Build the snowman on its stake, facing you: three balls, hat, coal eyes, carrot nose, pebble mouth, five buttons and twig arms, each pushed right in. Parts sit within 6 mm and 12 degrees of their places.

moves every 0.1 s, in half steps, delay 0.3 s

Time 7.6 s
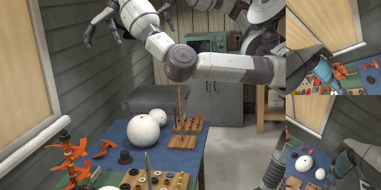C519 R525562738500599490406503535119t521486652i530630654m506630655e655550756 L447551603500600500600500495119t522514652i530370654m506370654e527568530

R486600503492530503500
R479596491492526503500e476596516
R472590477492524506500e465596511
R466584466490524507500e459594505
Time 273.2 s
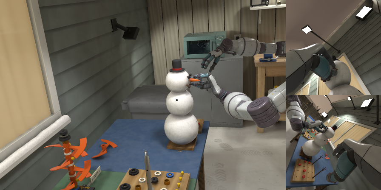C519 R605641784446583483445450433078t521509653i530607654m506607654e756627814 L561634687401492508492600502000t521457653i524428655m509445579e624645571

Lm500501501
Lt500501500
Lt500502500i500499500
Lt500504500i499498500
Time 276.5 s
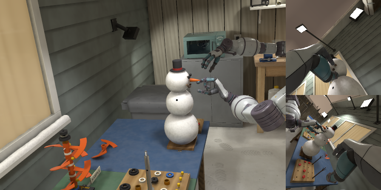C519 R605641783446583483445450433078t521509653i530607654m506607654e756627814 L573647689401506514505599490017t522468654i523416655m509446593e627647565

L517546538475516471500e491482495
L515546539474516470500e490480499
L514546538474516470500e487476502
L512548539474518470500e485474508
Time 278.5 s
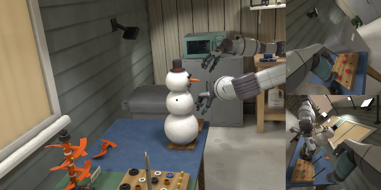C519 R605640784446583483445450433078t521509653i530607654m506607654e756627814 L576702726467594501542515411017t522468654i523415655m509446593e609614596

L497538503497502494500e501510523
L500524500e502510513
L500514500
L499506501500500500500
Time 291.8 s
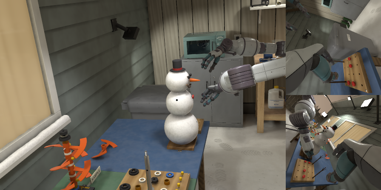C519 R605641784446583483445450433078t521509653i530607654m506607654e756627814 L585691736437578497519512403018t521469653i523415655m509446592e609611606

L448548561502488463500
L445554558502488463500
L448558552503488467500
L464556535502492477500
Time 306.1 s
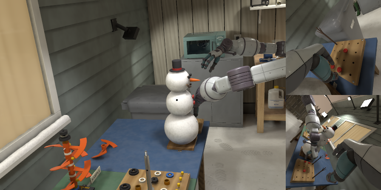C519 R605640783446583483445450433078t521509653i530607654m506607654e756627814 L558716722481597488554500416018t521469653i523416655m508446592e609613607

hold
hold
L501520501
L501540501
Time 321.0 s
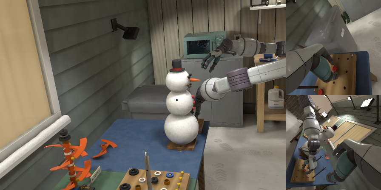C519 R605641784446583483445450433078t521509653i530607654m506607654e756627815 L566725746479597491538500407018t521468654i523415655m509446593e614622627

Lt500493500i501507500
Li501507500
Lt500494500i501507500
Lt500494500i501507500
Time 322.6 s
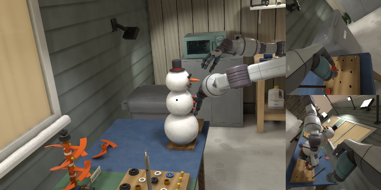C519 R605641784446583483445450433078t521509653i530607654m506607654e756627814 L569711744465593493534506406006t521461653i523423655m509446584e611615617

L550484435500510541500e504526426
L548488432500510541500m500499498e506526429
L539492430503510541500e509526429
L535496425503510541500e515528429
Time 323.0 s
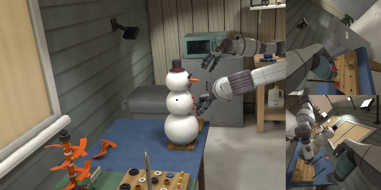C519 R605641783446583483445450433078t521509653i530607654m506607654e756627815 L578705733440580498524516404006t521461653i524424655m509446580e611620601

L526496423501510542500e515526429
L522498422500510541500e518526429
L515502418500510541500e519524427
L509502415501510542500e522518427
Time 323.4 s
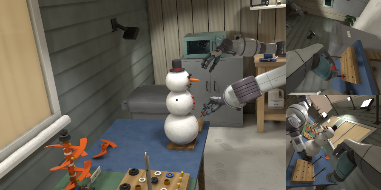C519 R605641784446583483445450433078t521509653i530607654m506607654e756627815 L585702719420560505511523403007t521461653i524424655m509445579e613625586

L505504414501510542500e523516429
L502506411501508542500e525516430
L499506411501508542500e525512433
L499506411501510542500e525508436
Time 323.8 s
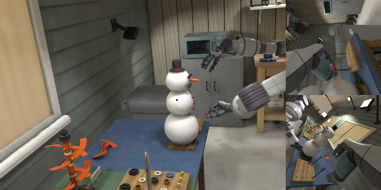C519 R605641784446583483445450433078t521509653i530607654m506607654e756627814 L587701703407535512497525403007t521461653i524424655m509445579e617629571

L497504412501510542500e525506438
L497506412501510542500e532516434
L488506414501510542500e538522434
L478506421501508540500
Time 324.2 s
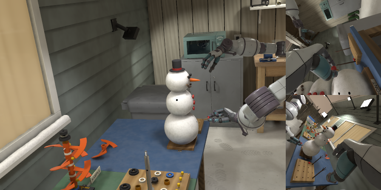C519 R605641784446583483445450433078t521509653i530607654m506607654e756627814 L587700686402508519484524404007t521461653i524424655m509445579e622630558

L463504452501506528500
L456502486500502514500
L461502507
L473502508499500501500
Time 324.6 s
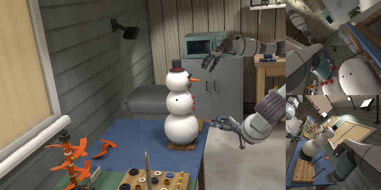C519 R605640783446583483445450433078t521509653i530607654m506607654e756627815 L585699670405481525471519406007t521461653i524424655m509445579e627633548

L487502502
L494500497
L499500499
hold
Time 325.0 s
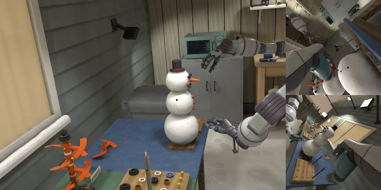C519 R605641784446583483445450433078t521509653i530607654m506607654e756627815 L578699670406478526470518406007t521461653i524424655m509445579e626633550

hold
hold
hold
L497500500t503490497m500499500
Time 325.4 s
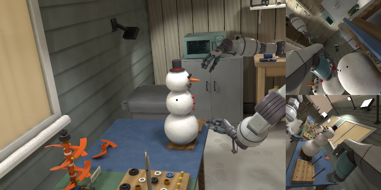C519 R605641783446583483445450433078t521509653i530607654m506607654e756627815 L577699670406478526470518406007t521461653i524424655m509445579e626633550

L494500503
L490498505501498501500
L489498506
L489500506e495496511
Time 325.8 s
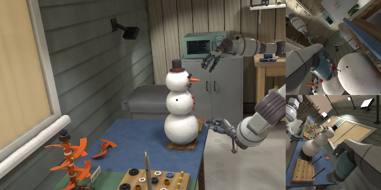C519 R605641784446583483445450433078t521509653i530607654m506607654e756627815 L577699670406478526470518406007t523461653i524423655m509444579e626633550

L489500506499500501500
L489498506
L492500503t500490498
L490498502
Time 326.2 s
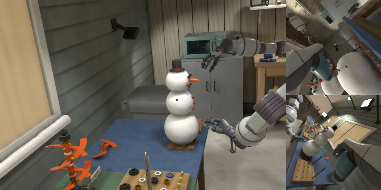C519 R605640784446583483445450433078t521509653i530607654m506607654e756627814 L574698672406477525470518406007t523461653i524423655m509444579e625632552

L489498503
L489500503
L490502505
L492500503
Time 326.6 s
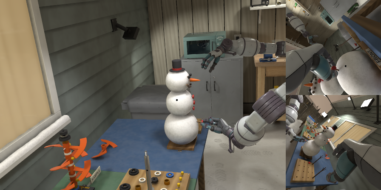C519 R605641784446583483445450433078t521509653i530607654m506607654e756627814 L573698672406477525470517406007t522461653i524424655m509444579e625632553

L496500502
hold
L500500500
hold
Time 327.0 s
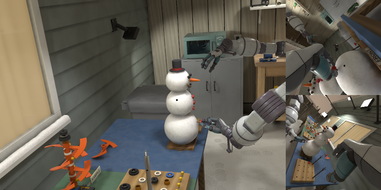C519 R605641784446583483445450433078t521509653i530607654m506607654e756627814 L571699673406477525470517406007t522461653i524424655m509444579e625632553

hold
L496500502
L489500503
L485500505
L485500505t501491498i500508498
Lt500496499i500503499
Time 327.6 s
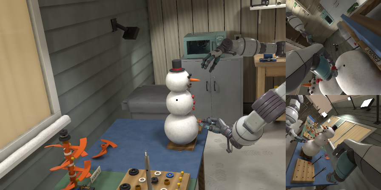C519 R605641784446583483445450433078t521509653i530607654m506607654e756627814 L570699673406477525470517406007t522461653i524424655m509444579e624632554

L496500502t500501500i501500500
Li501500500
Lt501501500i501500500
Lt501501500i500499500
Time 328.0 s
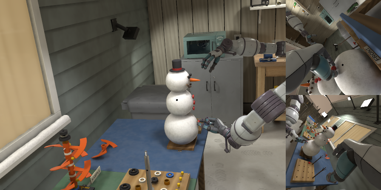C519 R605641784446583483445450433078t521509653i530607654m506607654e756627814 L568699674406477525470517406008t521462653i524422655m509444579e624632555

Lt501502500i499498500
Lt501506500i499494500m500501503
Lt501506500i499495500m500501507
Lt500504500m500500507
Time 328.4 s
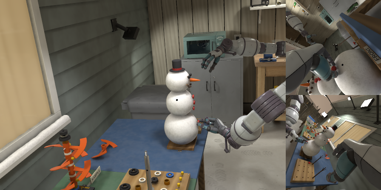C519 R605641784446583483445450433078t521509653i530607654m506607654e756627814 L568699674406477525470517406011t521464654i524421655m509444579e624633555

Lt499501500i499499500m500500508
Lt499499500m499500507
Lm500502505
L500502500m500500503
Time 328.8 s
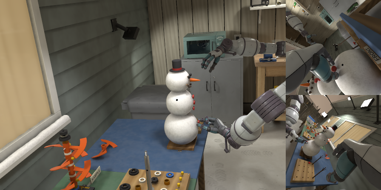C519 R605641784446583483445450433078t521509653i530607654m506607654e756627814 L568699674406477525470517406018t522469654i523416655m509445586e624632555

L500504500m500500502
hold
L503502500
L515500495
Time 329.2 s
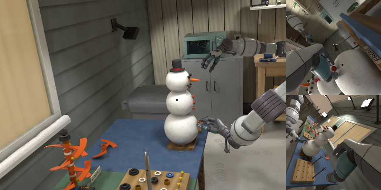C519 R605641784446583483445450433078t521509653i530607654m506607654e756627814 L568699674406477525470517406017t521468654i523416655m509446592e624633555

L534502488e504500487
L528502477e507496481
L509502467e506492479
L490500463e506490479
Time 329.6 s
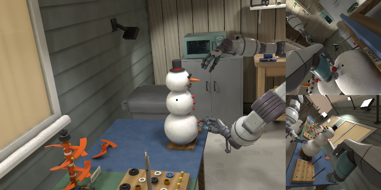C519 R605641784446583483445450433078t521509653i530607654m506607654e756627814 L571699673406477525470517406017t521468654i523416655m509446593e625633554

L489504468e504494484
L487502482
L484498496
L489498503
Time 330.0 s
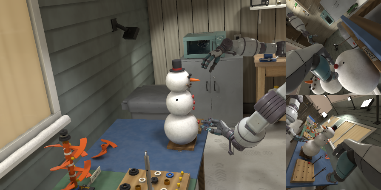C519 R605641783446583483445450433078t521509653i530607654m506607654e756627814 L571700666406477525470517406017t521468654i523416655m509446593e626631549

hold
hold
L500500500
hold
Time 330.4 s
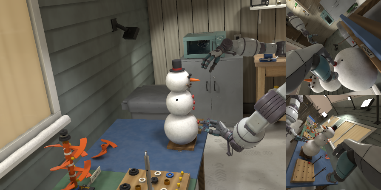C519 R605641784446583483445450433078t521509653i530607654m506607654e756627815 L569700666406477525470517406017t521468654i523416655m509446593e626631550

L510500501501500499500t500501500i500499500
L534500502500498494500
L550500514501494487500
L541498538501490476500e499506510
L523498563502488469500e488506530
L509498575500486465500e484506540
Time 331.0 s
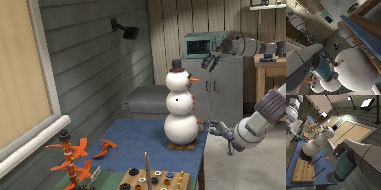C519 R605641784446583483445450433078t521509653i530607654m506607654e756627815 L573700666405479524472518406018t521469654i523415655m509446593e627632548

L508504573500486462500e484512543
L508500573502486463500e483508547
L508500571502486463500e482506551
L503500569502486463500e480502556
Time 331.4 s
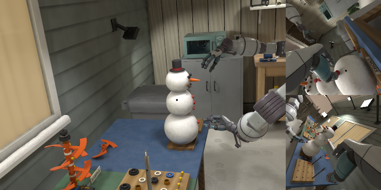C519 R605641784446583483445450433078t521509653i530607654m506607654e756627814 L578701678401500516485523404018t521469654i523415655m509446593e624633555

L498500567502486463500e480498556
L489500564502486463500e479494557
L482500560500486465500
L476504557500486462500
